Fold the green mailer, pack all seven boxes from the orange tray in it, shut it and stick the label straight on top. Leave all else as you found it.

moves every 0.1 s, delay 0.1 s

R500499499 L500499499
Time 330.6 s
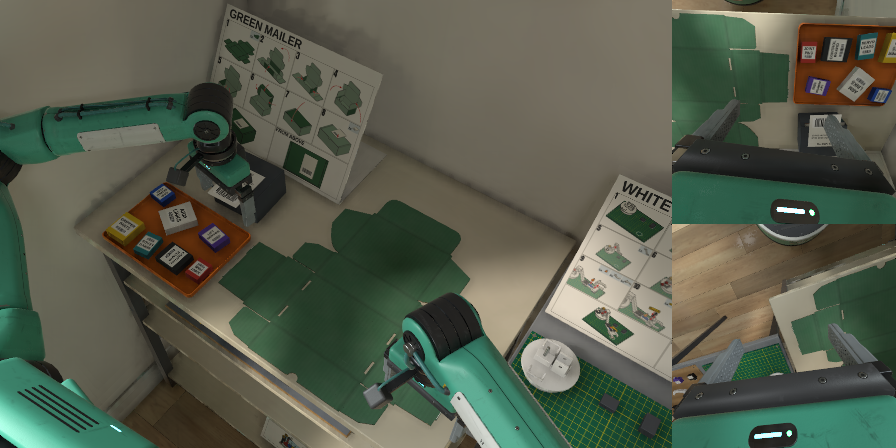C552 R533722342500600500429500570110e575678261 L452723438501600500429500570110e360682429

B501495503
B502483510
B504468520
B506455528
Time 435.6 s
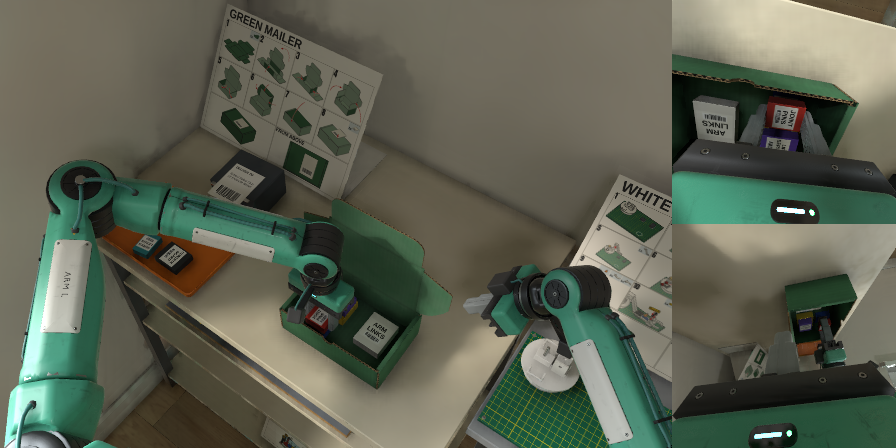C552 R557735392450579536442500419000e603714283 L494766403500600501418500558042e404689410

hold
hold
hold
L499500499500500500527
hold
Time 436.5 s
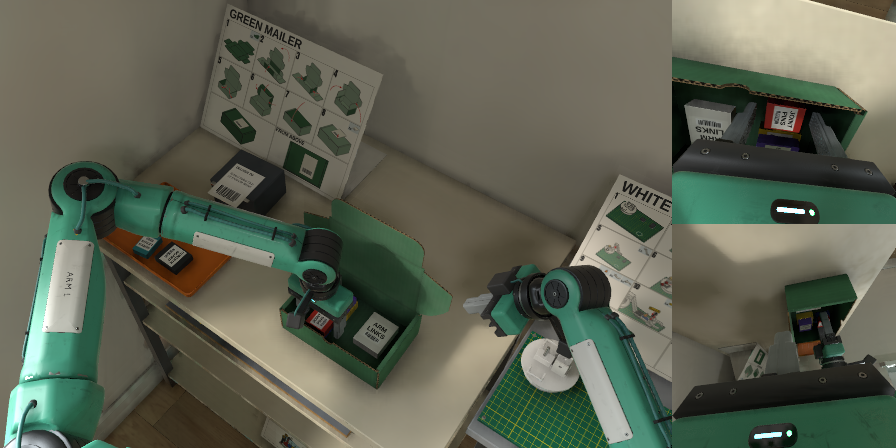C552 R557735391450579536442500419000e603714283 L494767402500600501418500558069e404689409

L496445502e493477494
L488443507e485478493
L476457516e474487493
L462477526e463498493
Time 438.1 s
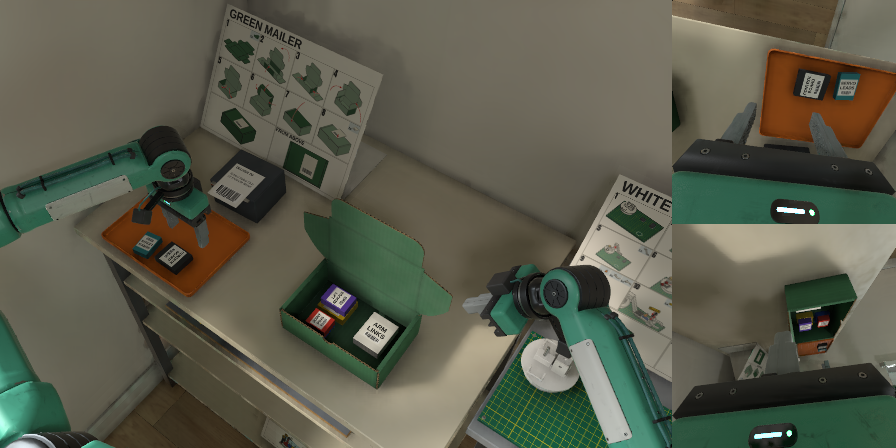C552 R557735391450579536442500419000e603714283 L425746440501600501419500559069e346698386

L480533506
L492517502
hold
hold
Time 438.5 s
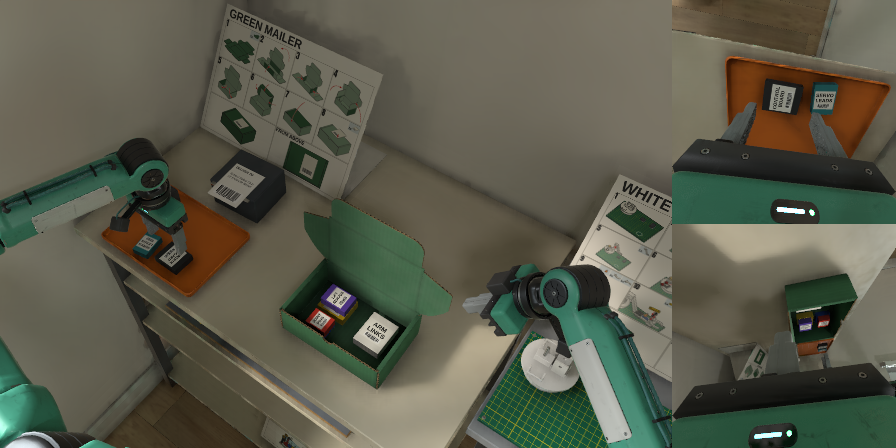C552 R557735392450579536442500419000e603714283 L417757442500600500420500559069e344701384

hold
hold
L501517499
L502534499
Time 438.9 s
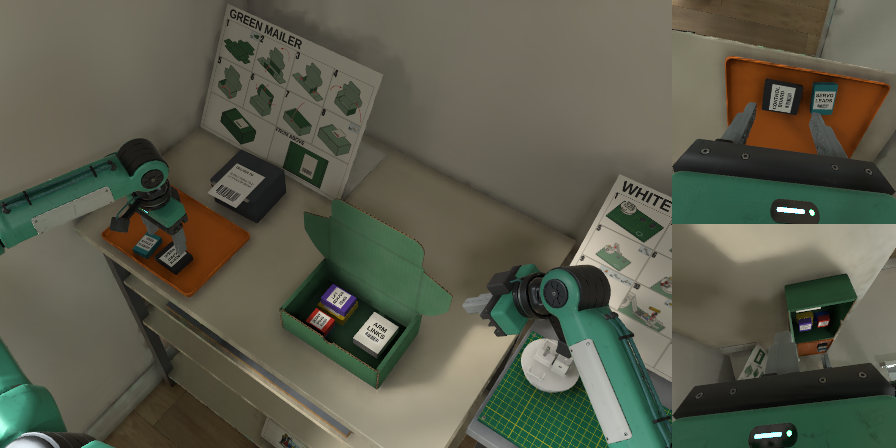C552 R557735391450579536442500419000e603714283 L417759442500600501420499559069e344701384

L501536499
L500526499
L500513499
L500504499
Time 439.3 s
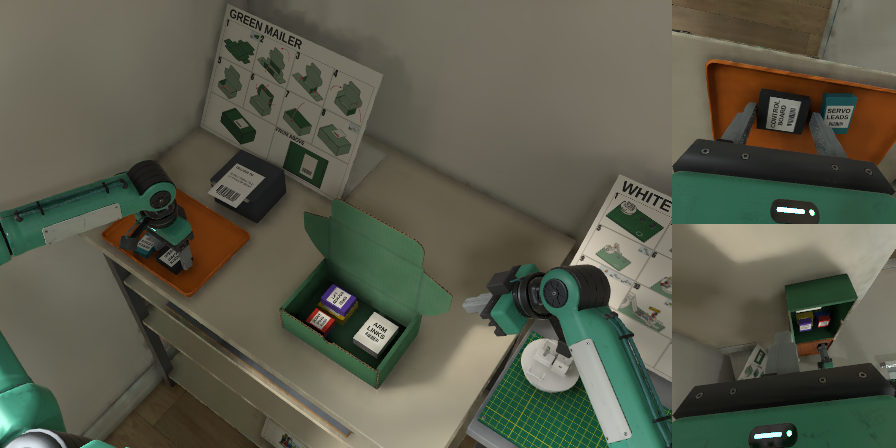C552 R557735391450579536442500419000e603714283 L418772443500600500419499559069e345703385

hold
hold
L500498499500500500460
L500498498500500500460
L500498498500500500460
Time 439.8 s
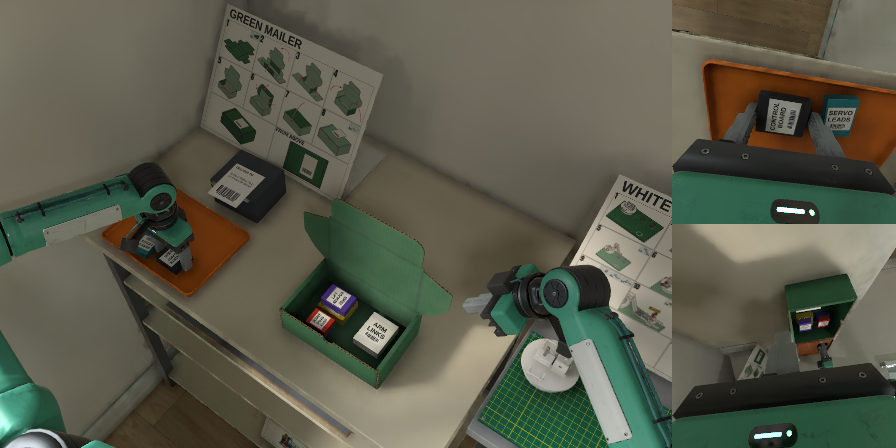C552 R557735391450579536442500419000e603714283 L418772443500600500419500559059e345703385

L500498499500500500490
L500494499500500500490
L501472499501500500490
L502448499e500490499
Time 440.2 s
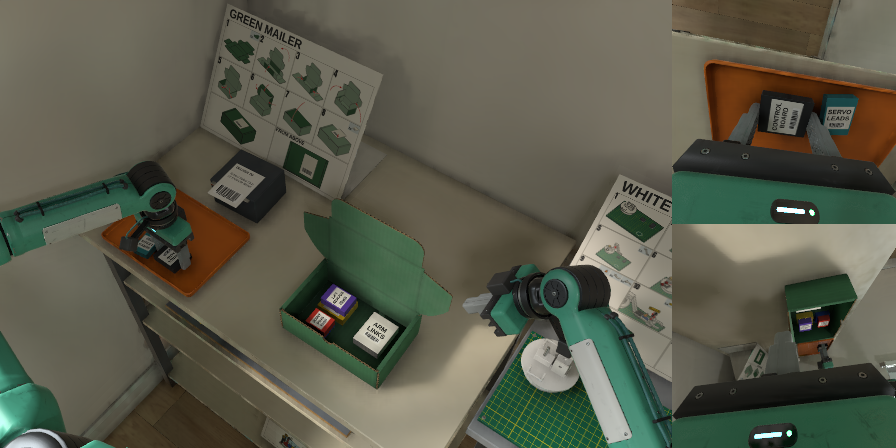C552 R557735392450579536442500419000e603714283 L418767443500600501419499559059e344703385

L510438495500500500500e506485504
L522444491
L539463485
L553481480
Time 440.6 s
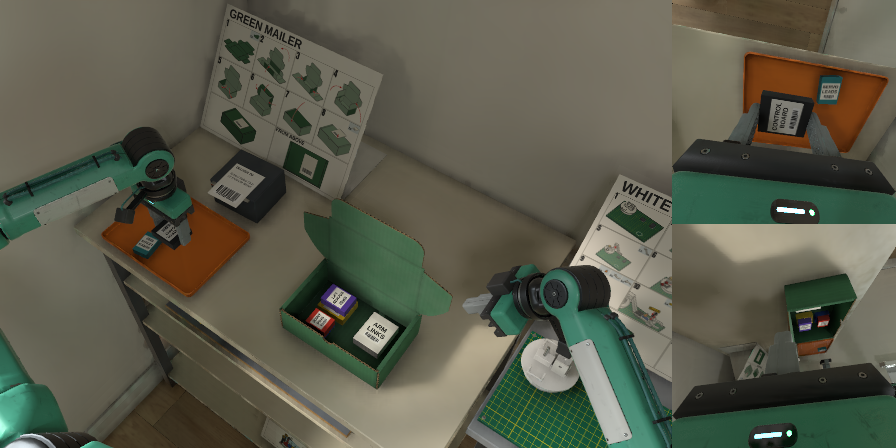C552 R557735391450579536442500419000e603714283 L427745439500600501420499559059e349696388

L560492476500499500500e536481523
L561495475e541481523
L561496474e543483522
L560498473e545484520
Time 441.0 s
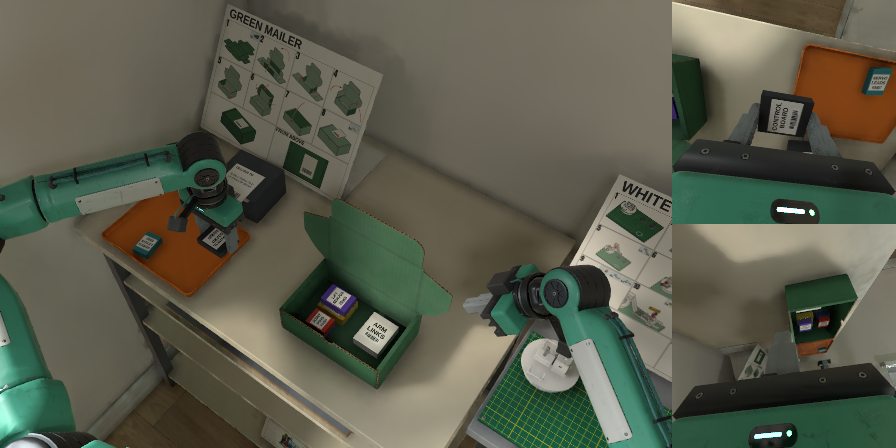C552 R557735391450579536442500419000e603714283 L452743430499600501419499559059e365689398

L559499471e548485518
L559498470e550487516
L559498470e553488514
L558499470500499499500e555488511
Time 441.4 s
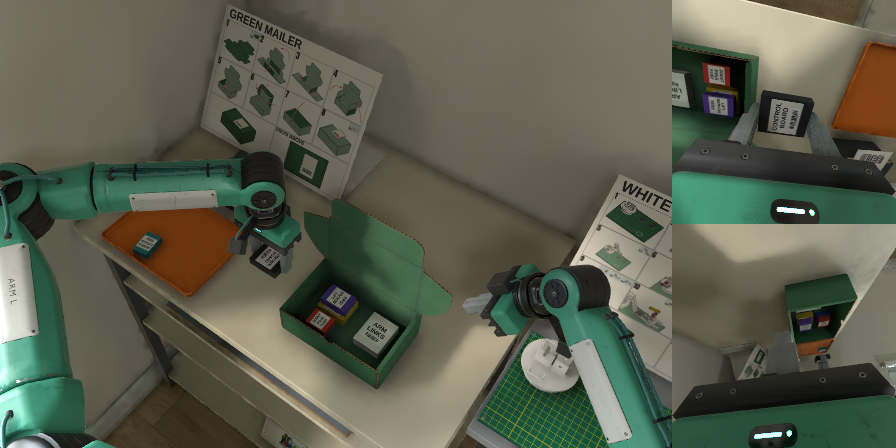C552 R557735391450579536442500419000e603714283 L478743418499600501419499558059e386683405

L558499470
L558499470
L558499470
L556503471e559497499
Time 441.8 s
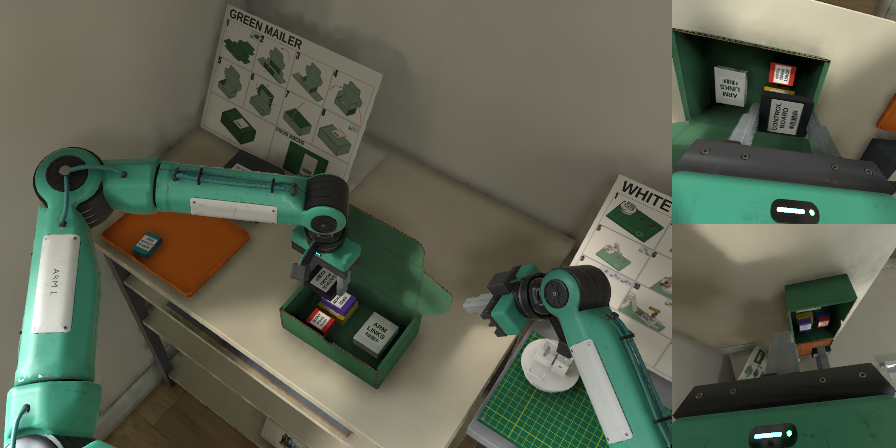C552 R557735391450579536442500419000e603714283 L503743406499600500418499558059e410679407

L546517476e551503498
L532531482e539512499
L516525491
hold
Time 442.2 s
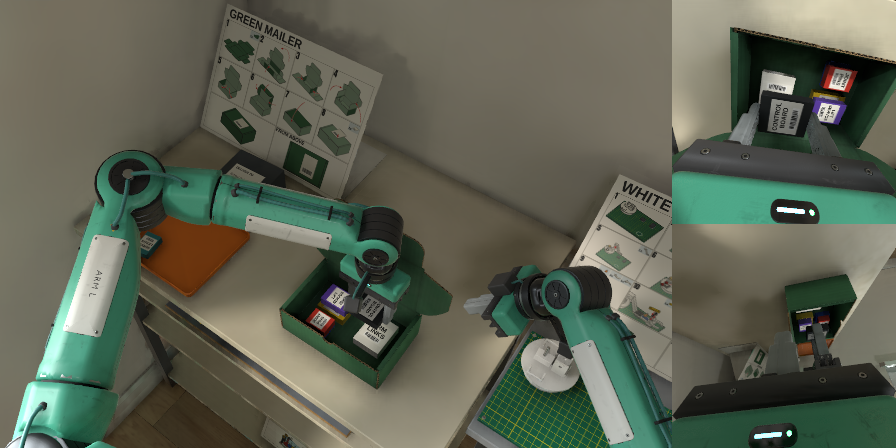C552 R558735391450579536442500419000e603714283 L518752398499600500418499558059e427682407

hold
hold
hold
hold
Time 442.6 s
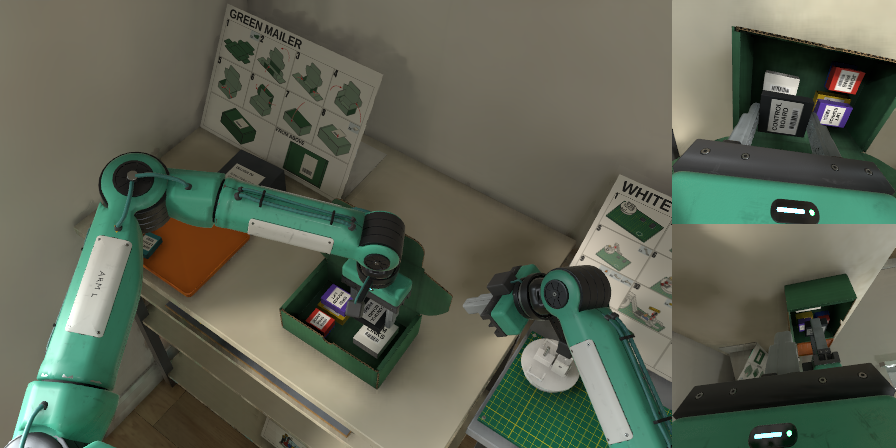C552 R557735391450579536442500419000e603714283 L518752399500600500418500558059e426682407

L499522500
L499542499
L499540499
L500521499e505509501
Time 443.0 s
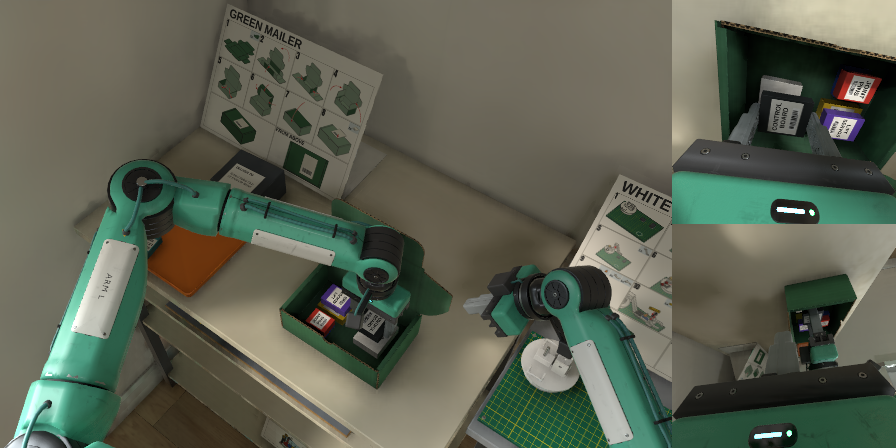C552 R558735391450579536442500419000e603714283 L518765399500600500418500558059e428689408

L499508499
hold
hold
hold
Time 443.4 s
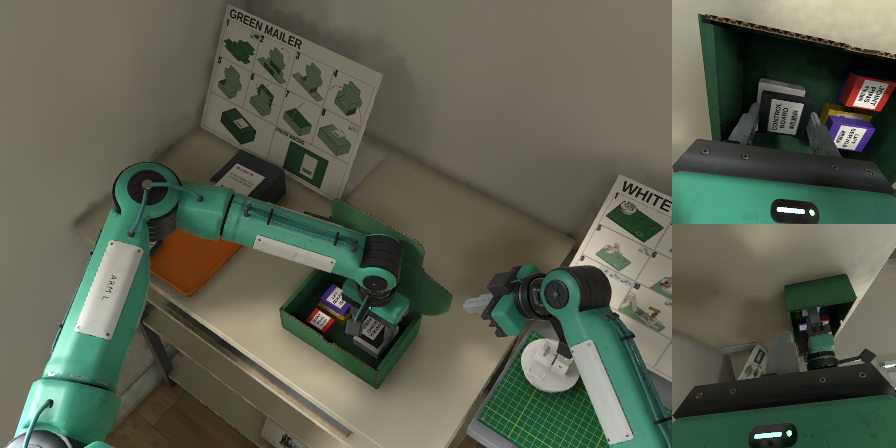C552 R557735391450579536442500419000e603714283 L518767399500600500418500558059e428689408

L499501499500500500510
L499501499500500500508
hold
hold
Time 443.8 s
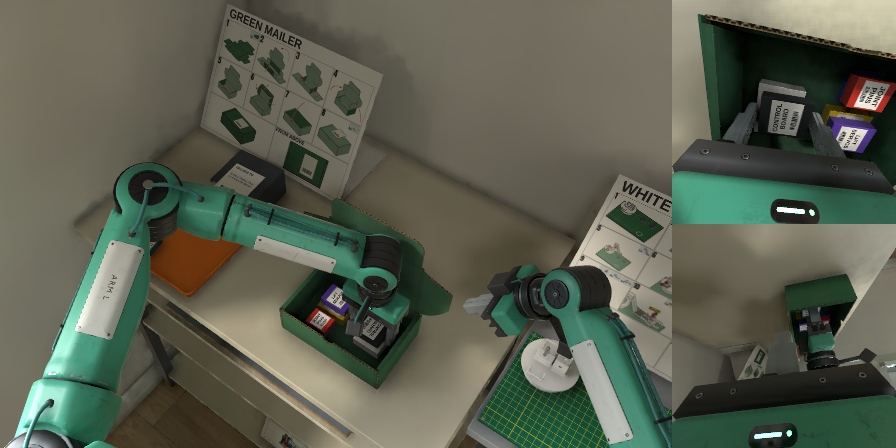C552 R558735391450579536442500419000e603714283 L518767399500600500418500558067e428689408

L499485499
L499459499
L493442503e488474496
L480442508501499500500e476474497
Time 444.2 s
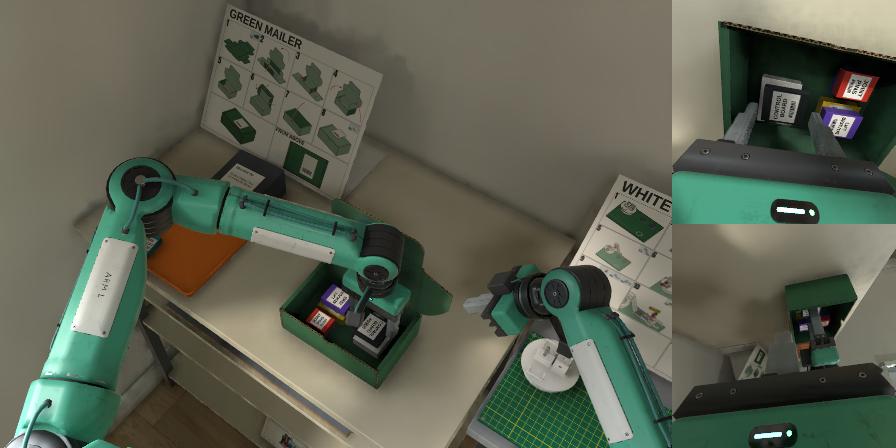C552 R557735391450579536442500419000e603714283 L517753399500600500418500558067e425682407

L464458516e463483499
L450480523500499500500e451496501
L442495528499498500500e444506501
L440499529e443510499
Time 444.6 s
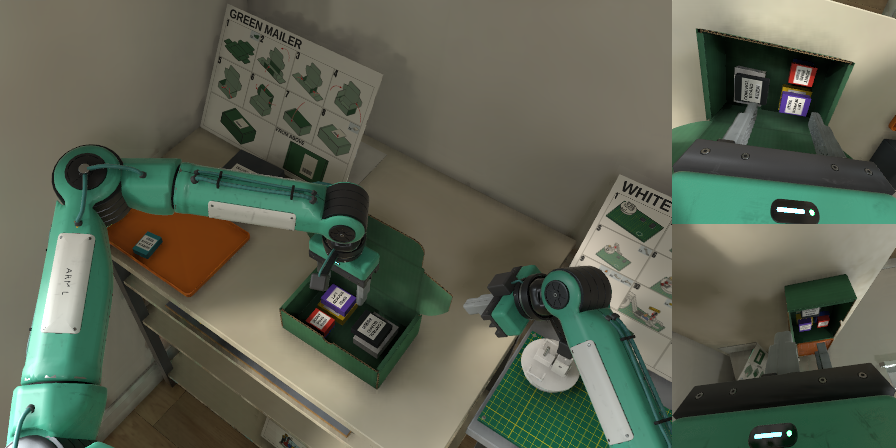C552 R557735391450579536442500419000e603714283 L498742408501600501417500556067e404679407

L440500528500498501500e445512496
L440500527e447511492
L441500527500498501500e449511489
L441500527e451513487
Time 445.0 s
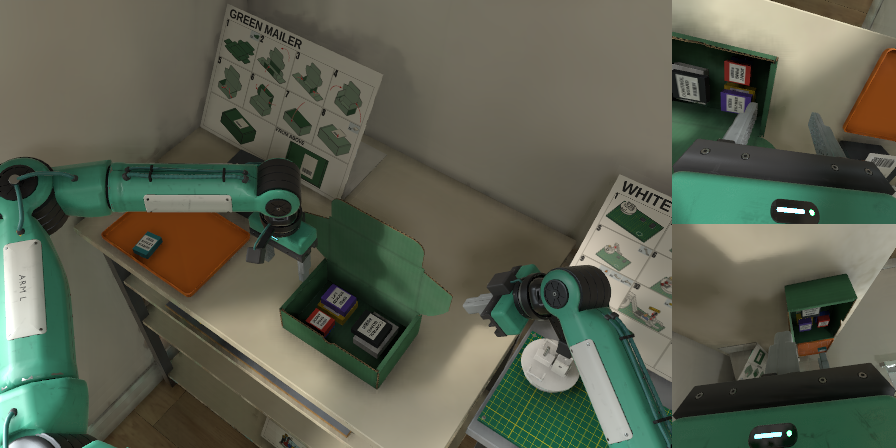C552 R557735391450579536442500419000e603714283 L472743420500600501416500554067e380684403

L440500528500498500500e454515485
L440500528e456516483
L440501526500498501500e460517482
L440502526500497501500e464515481
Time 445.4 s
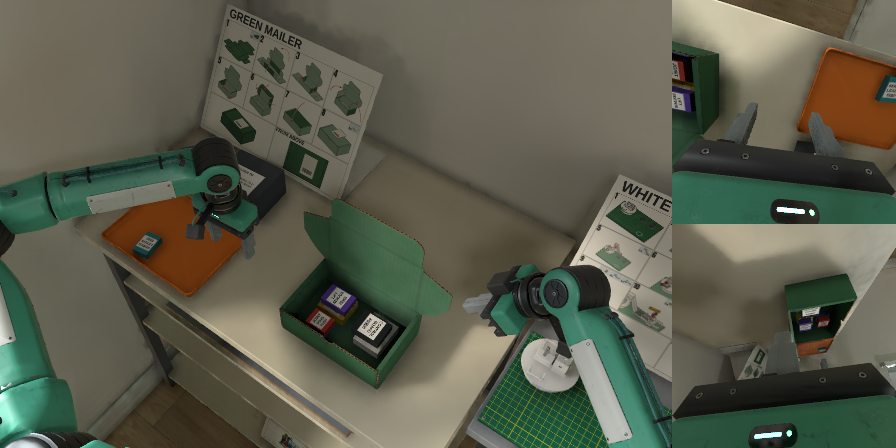C552 R557735391450579536442500419000e603714283 L446743432501600500415500552067e360691395

L441503526501496501500
L441502526501497501500
L440502525500497501500
L440503525500497501500
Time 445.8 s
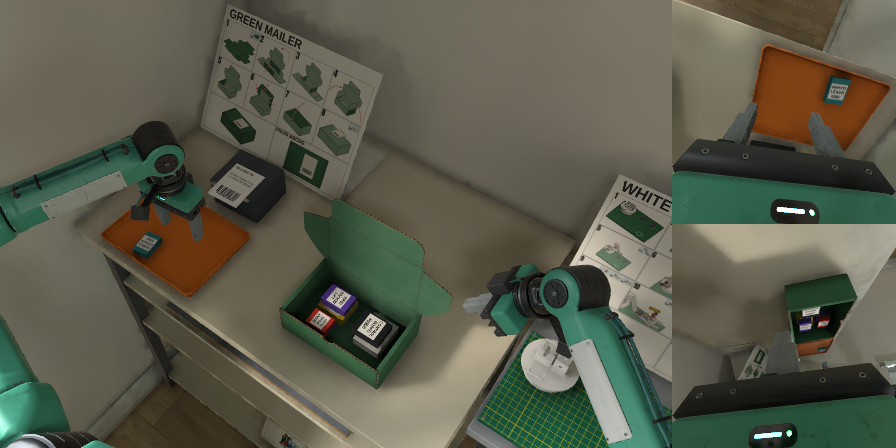C552 R557735391450579536442500419000e603714283 L421745443500600500412500548067e346698386

L448514522500497501500
L461531517
L477533510501499500500
L490517503
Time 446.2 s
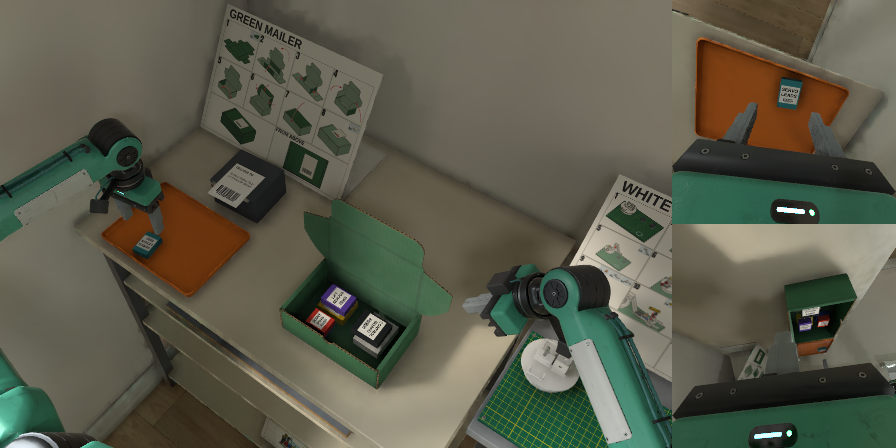C552 R557735391450579536442500419000e603714283 L403756450500600500411500545067e340703381

L498503499
hold
hold
hold
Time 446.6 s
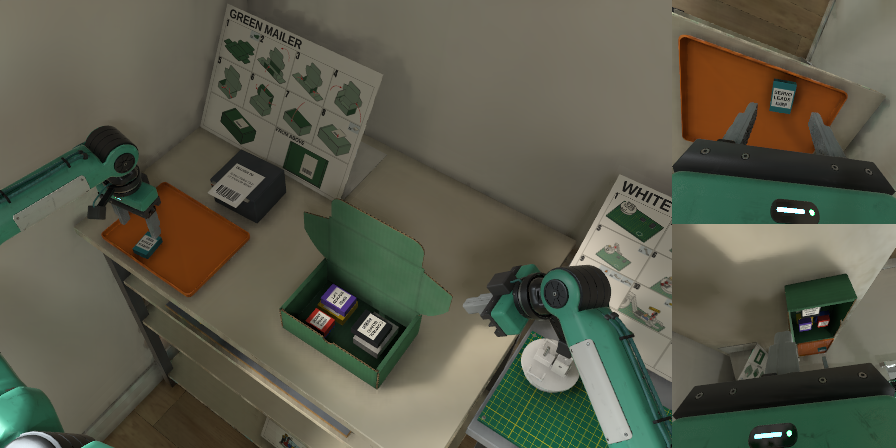C552 R557735391450579536442500419000e603714283 L402757451500600501411500545067e340703380

hold
L501498498
hold
L501498499
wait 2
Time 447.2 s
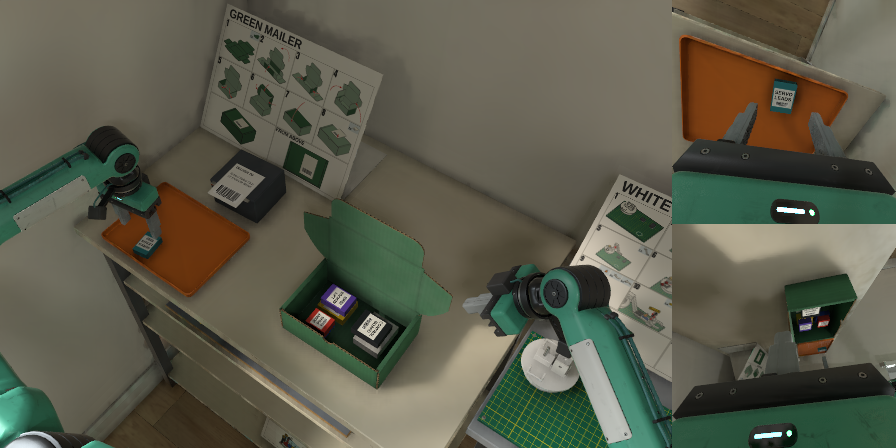C552 R557735391450579536442500419000e603714283 L403757451500600501411500545067e340703380

L500517499
L500534499
L500537499
L500526499e505498503
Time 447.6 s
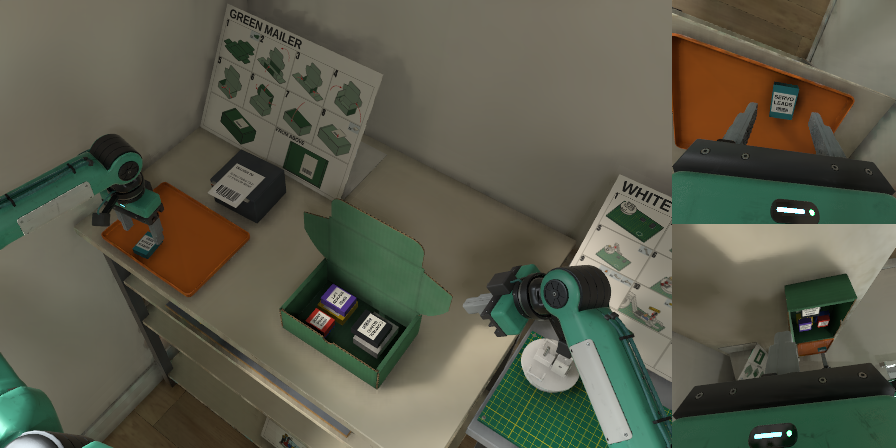C552 R557735391450579536442500419000e603714283 L403766451500600501411500545067e341704381

L500513498
hold
hold
hold
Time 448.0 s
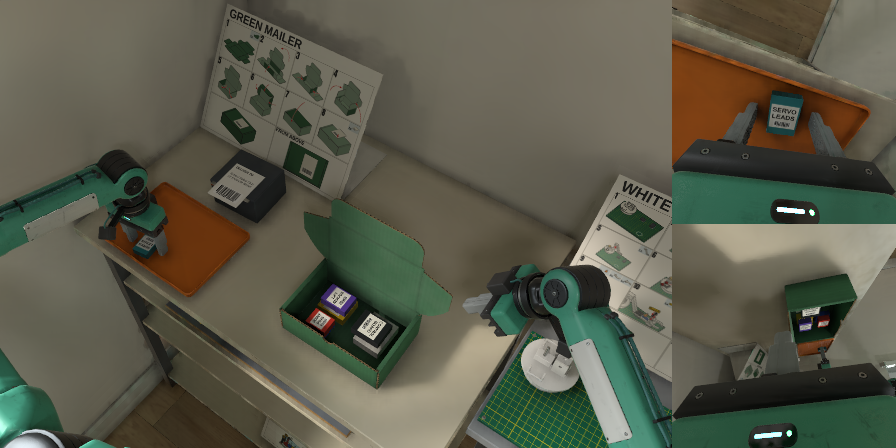C552 R557735391450579536442500419000e603714283 L403772451500600501411500545067e341704381

L500499499500500500460
L500499499500500500460
L500499499500500500460
L500498499500500500462
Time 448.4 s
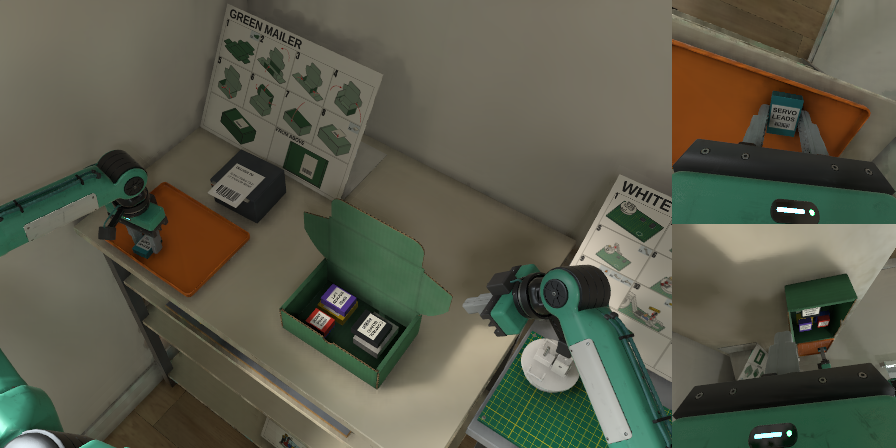C552 R557735391450579536442500419000e603714283 L403772451500600501411500545035e341704381

L500494499
L501473499
L502451498
L507441496
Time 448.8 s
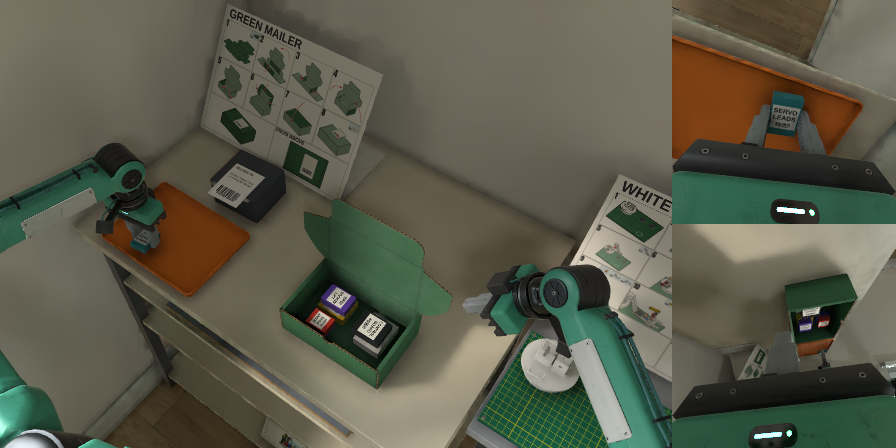C552 R557735392450579536442500419000e603714283 L403761451500600501411500545035e340703381

L516445492500501501500
L533461485500502501500
L547479479500502500500e519485516
L554491475500503500500e523483518
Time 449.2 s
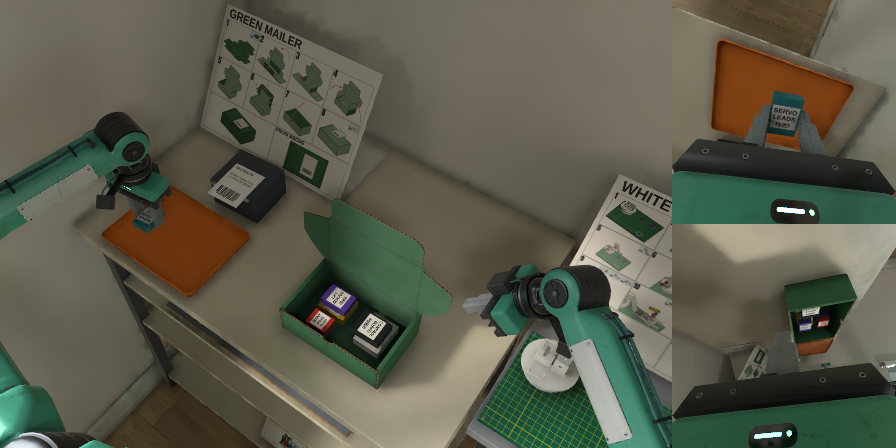C552 R557735391450579536442500419000e603714283 L415745445500600501412499547035e345699385

L556495474500503500500e526483519
L555497473500503499500e530484520
L556497473500503499500
L555497473
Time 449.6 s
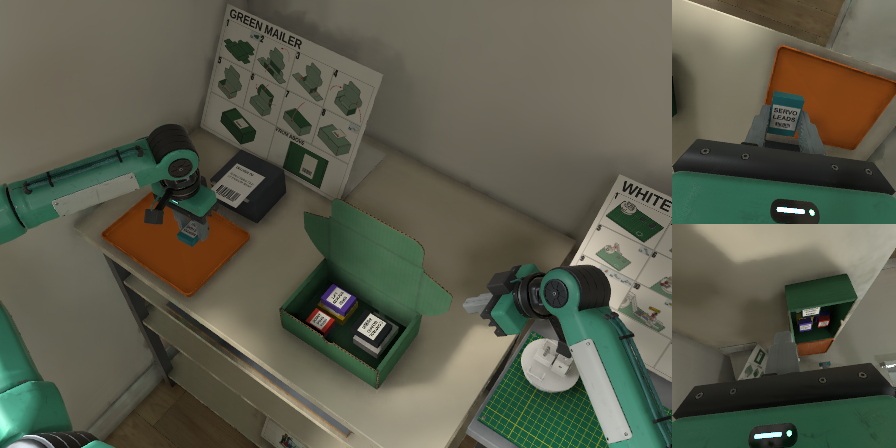C552 R557735391450579536442500419000e603714283 L439743435499600501414499551035e356692392

L556497474500502499500
L555498473499503499500
L555498473e545485518
L555499473500501500500e548484516
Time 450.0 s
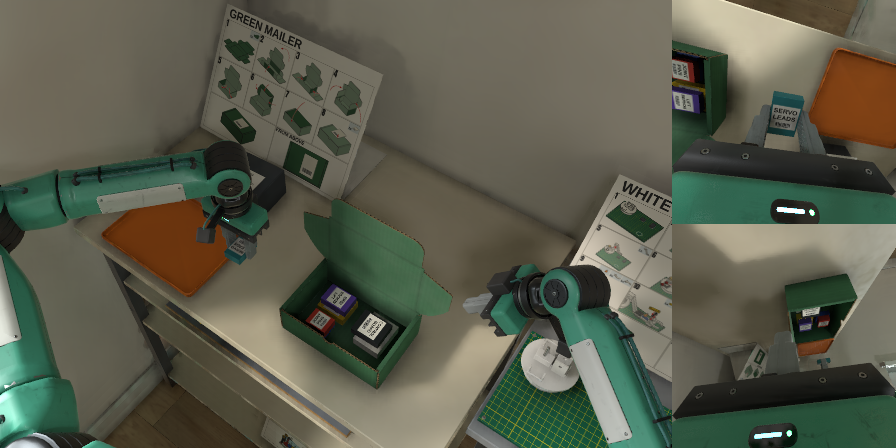C552 R557735391450579536442500419000e603714283 L463743424500600500416500554035e373686401

L555498472501501500500e550486514
L555499472500502499500e551489512
L555499473500502499500e553492510
L554499473e555493507
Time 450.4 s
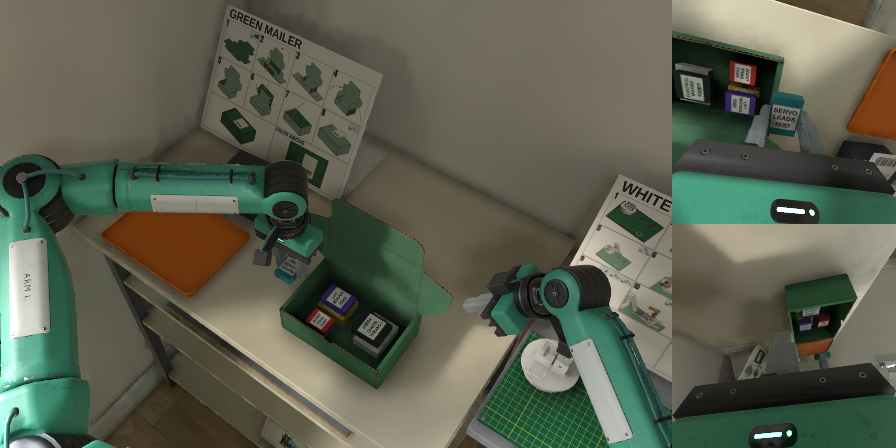C552 R557735391450579536442500419000e603714283 L487743413499600501417499555035e394681406

L554499473500501499500e556492503
L554499472500502499500
L552503473
L542518478
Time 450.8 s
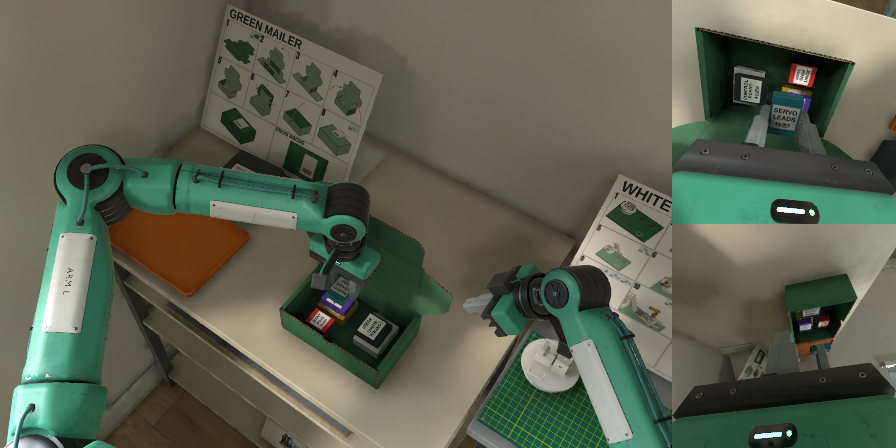C552 R557735391450579536442500419000e603714283 L510744402499600501418499557035e418678407

L530530485500501499500
L514524493e519510500
L503509498
hold
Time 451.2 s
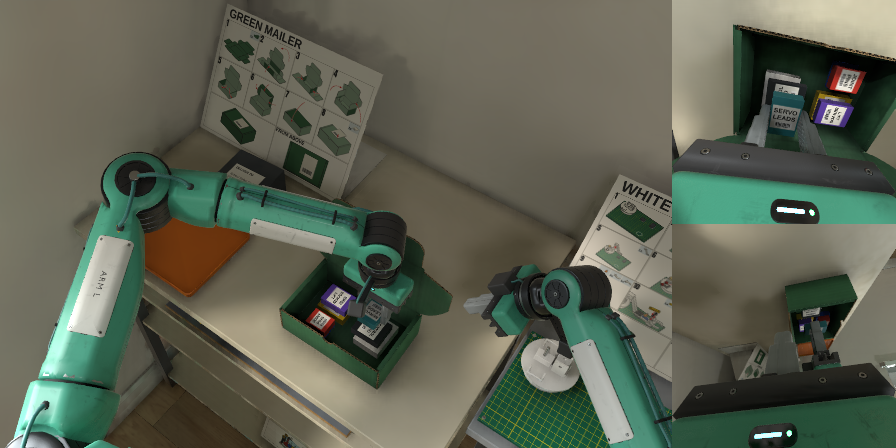C552 R558735391450579536442500419000e603714283 L518753399500600500418500558035e427681407

hold
hold
hold
hold
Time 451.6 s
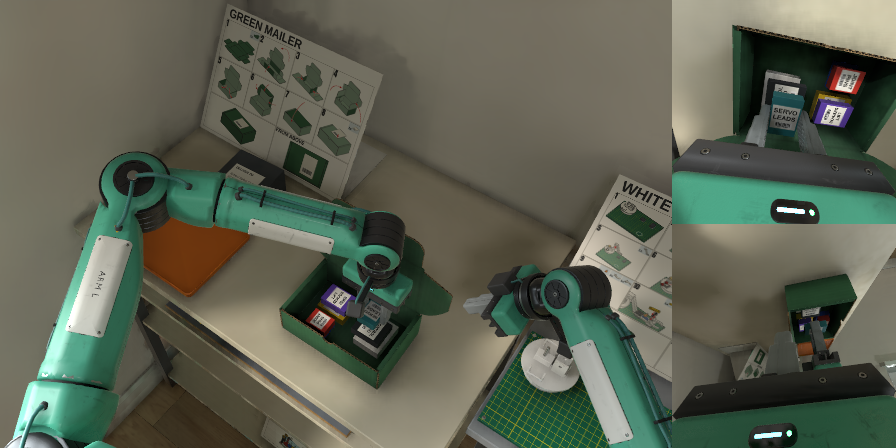C552 R558735391450579536442500419000e603714283 L518753399500600501418500558035e426682407

L498499500
hold
hold
hold
L500514499
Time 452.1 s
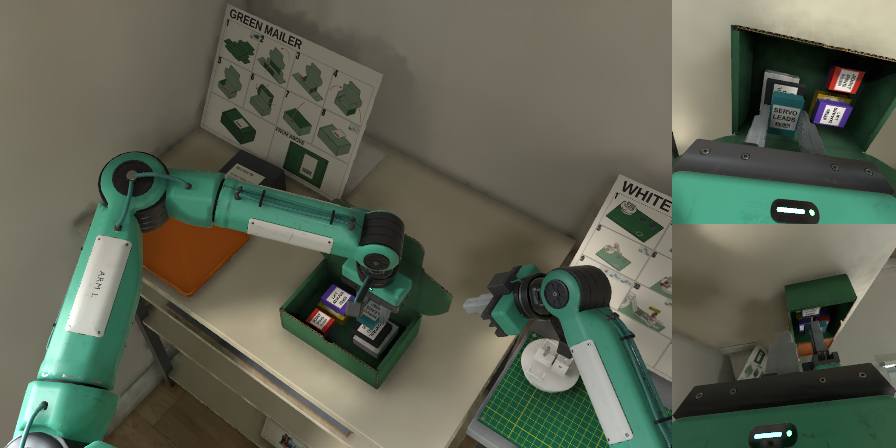C552 R557735391450579536442500419000e603714283 L518753399500600501418500558035e426682407

L499527499
L499527499
L499517499
L499508499
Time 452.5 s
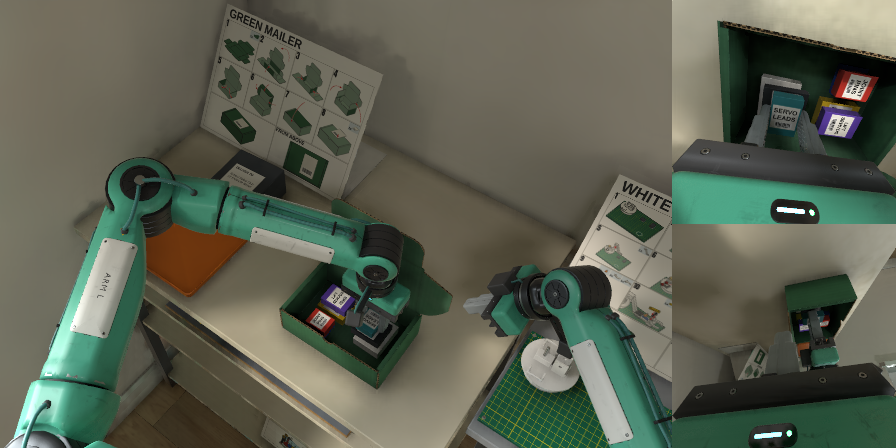C552 R558735391450579536442500419000e603714283 L518762399500600500418500558035e427687408

hold
hold
hold
R499499499500500500540 L499500499500500500510
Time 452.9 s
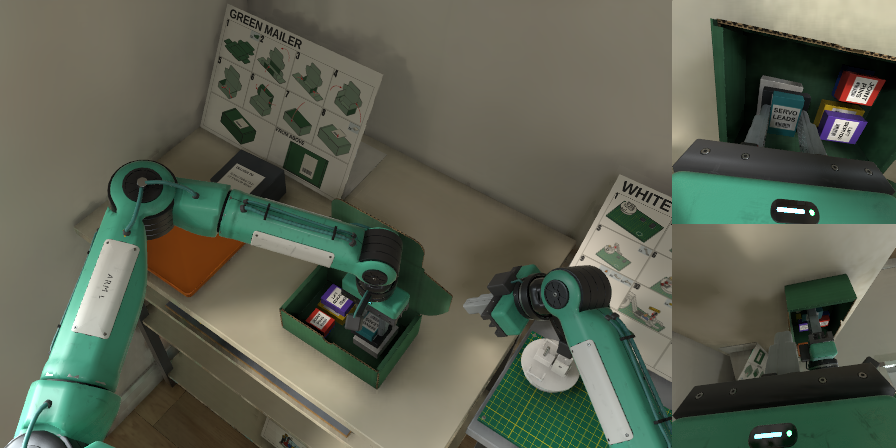C552 R557735391450579536442500419000e603714283 L518763399500600500418500558035e427687408

R499499499500500500540
R499499499500500500532
hold
hold
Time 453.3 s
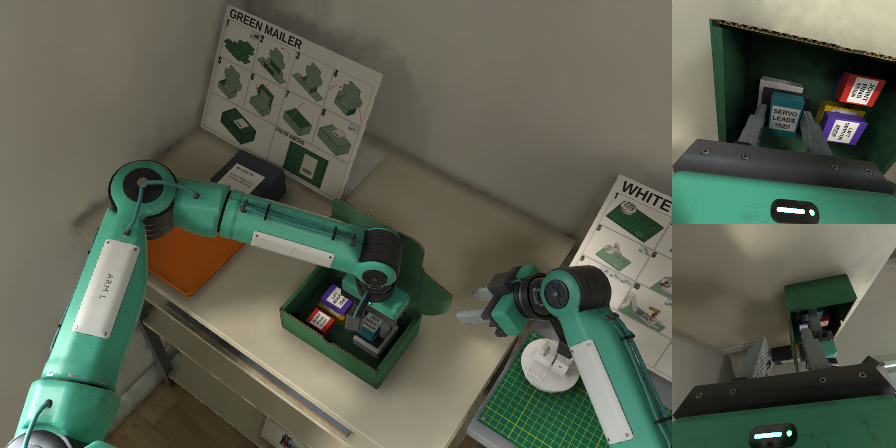C552 R557735391450579536442500419044e603714283 L518763399500600500418500558045e427687408

hold
L498484499
L495458498500501500500e492480497
L482448503499507497500e474478498
L464459515498515494500e449491502
